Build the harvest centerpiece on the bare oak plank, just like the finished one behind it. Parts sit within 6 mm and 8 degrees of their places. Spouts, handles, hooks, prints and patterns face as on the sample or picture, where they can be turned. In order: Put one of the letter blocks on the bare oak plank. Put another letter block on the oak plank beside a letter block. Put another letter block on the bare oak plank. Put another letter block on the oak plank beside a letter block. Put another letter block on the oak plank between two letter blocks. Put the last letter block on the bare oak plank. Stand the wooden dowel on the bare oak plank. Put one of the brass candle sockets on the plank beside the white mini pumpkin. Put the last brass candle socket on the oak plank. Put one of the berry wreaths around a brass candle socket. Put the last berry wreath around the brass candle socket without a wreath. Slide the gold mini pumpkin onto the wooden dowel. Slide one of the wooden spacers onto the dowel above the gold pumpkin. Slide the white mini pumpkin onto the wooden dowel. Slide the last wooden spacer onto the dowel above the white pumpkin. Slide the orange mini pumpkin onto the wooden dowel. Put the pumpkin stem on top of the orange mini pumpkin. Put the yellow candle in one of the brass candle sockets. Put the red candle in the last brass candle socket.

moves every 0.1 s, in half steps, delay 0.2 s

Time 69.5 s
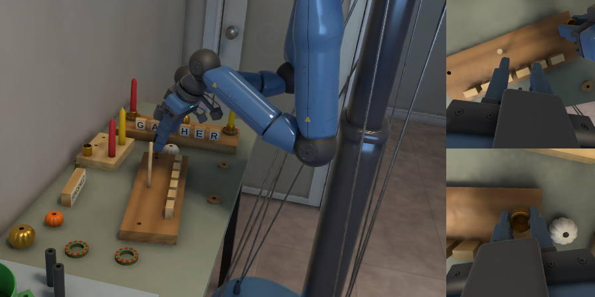C528 R469689596468594494481500598028e565632623 L478657559464591522552500586032e565630508

R500516500
R500518500
R502518502
hold
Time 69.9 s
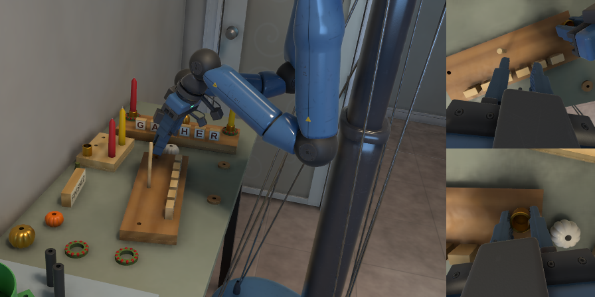C528 R469691596467594494481500598028e565632623 L479657559464591522552500586032e565630508

hold
hold
R500522500
R500528500
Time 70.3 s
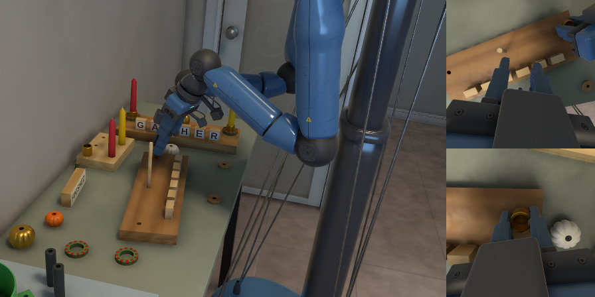C528 R469691596467594494481500598028e565632623 L479657559464591522552500586032e565630507

R500534502
R500540502
R500542502
R502542502
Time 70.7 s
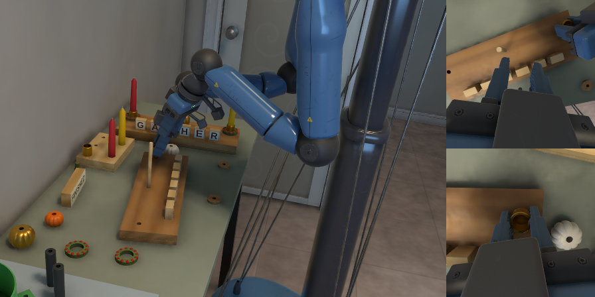C528 R469692596466594494481500598028e565632623 L479657559463590522552500586032e565630508

R502538502
hold
hold
R502534502
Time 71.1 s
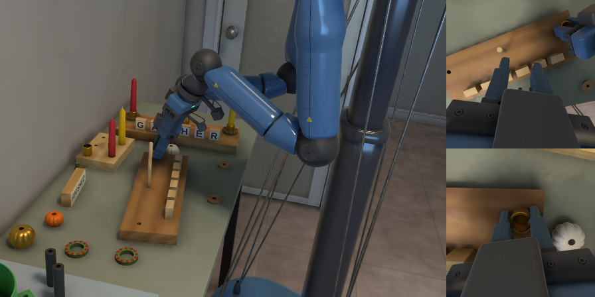C528 R469694596466594494481500598028e565632623 L479657559464590522552500586032e565630507

R502536502
R502536502
hold
hold
R502518502
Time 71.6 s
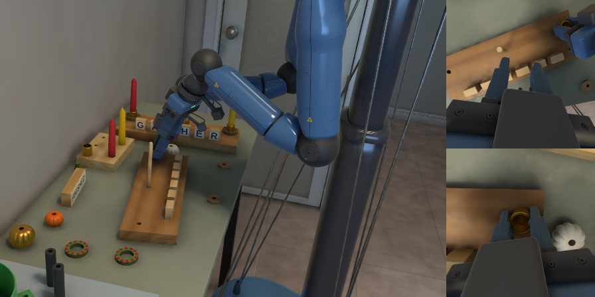C528 R469695596466594494481500598028e565632623 L479657559464590522552500586032e565630507

R502504502501500496514
R502500500
hold
hold
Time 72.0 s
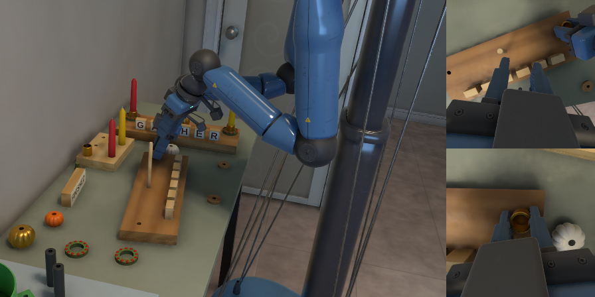C528 R469695596467594494481500598028e565632623 L478657559464591522551500586032e565630507

hold
hold
hold
hold
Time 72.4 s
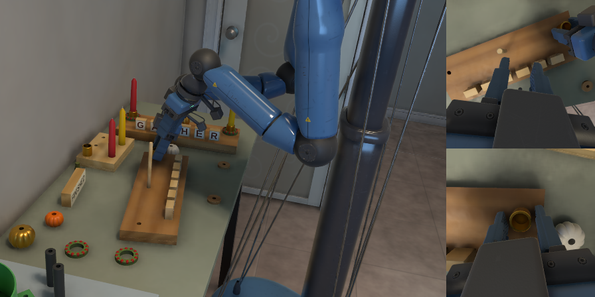C528 R470695596467594494481500598042e565632623 L478657559464591522552500586032e564630508

hold
R506490501 L487496506500502500514
R510476501 L470494514498506500500
R512464504 L444500524496512499500
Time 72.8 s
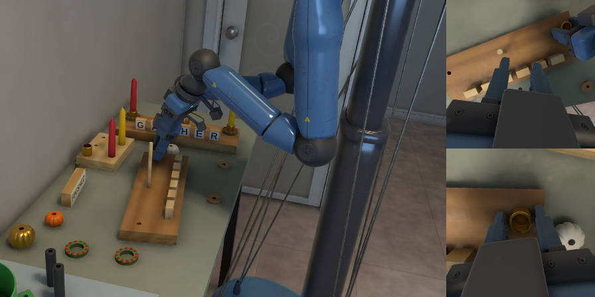C528 R469694596467594494481500598042e565632623 L478657559464591522552500586032e565630508

R514458504 L423510534496518499500
R512468504 L414524538496522497500
R506480501 L414534538497524495500
R502490500 L414538536499524496500
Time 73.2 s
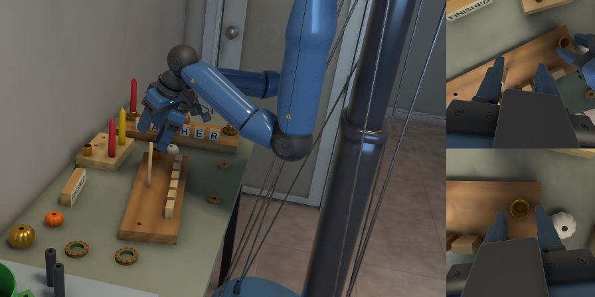C528 R473686597467594494481500598042e568632624 L464658565467591524561501579046e552632515

L414540536499526496500
L414540534496526497500
L415540532496528497500
L416540535496528497500
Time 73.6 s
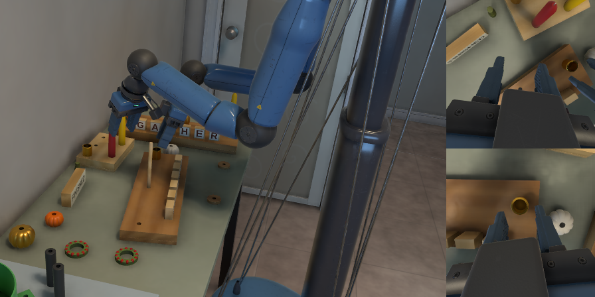C528 R473684597467594494481500598042e568632624 L445667574476593528575500566046e533631524

L418540537496526497500
L436536541496522497500
L453530544496516499500
L475520537496510499500
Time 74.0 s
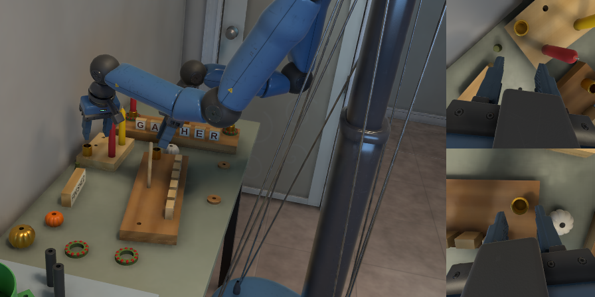C528 R473684597467594494481500598042e568632624 L426676582484594529587499549046e512624533

L492510525
L500504514
L501500504
hold
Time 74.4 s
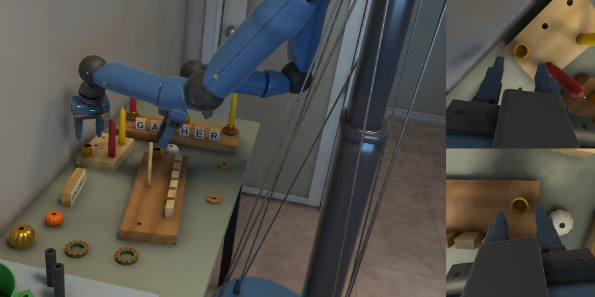C528 R473684597467594494481500598042e568632624 L422680589487595528590500544046e502617539

hold
L497518504
L495536509
L492552515
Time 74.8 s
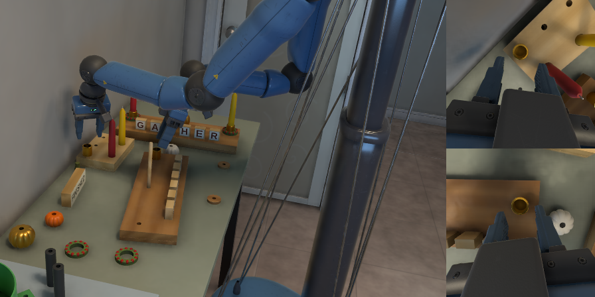C528 R473684597467594494481500598042e568632624 L422680589487595528590500544046e502617539

L489562519
L492550515
L497530508500500502471
L499516504
